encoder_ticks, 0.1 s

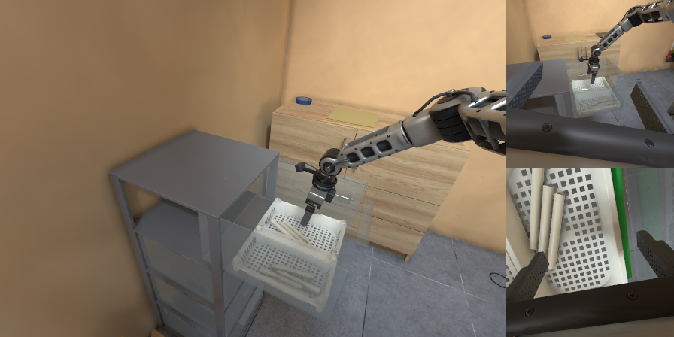R joints 37 78 -79 72 -92 38 -4, 349 -578 85, 17 -9 -98, -1 -100 9, 110. L joints 52 25 -23 75 123 -89 103, 490 79 493, -21 -97 -7, -94 22 -25, 110. Torso joints 455. Camera 253 64 619, 37 -76 -52, -89 -46 4
2472,2932,1155,2862,996,2485,2000,110,2641,2328,1788,2901,3445,1032,3222,110,455

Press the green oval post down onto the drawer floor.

2440,2895,1184,2773,1172,2474,1820,110,2641,2328,1788,2901,3445,1032,3222,110,455
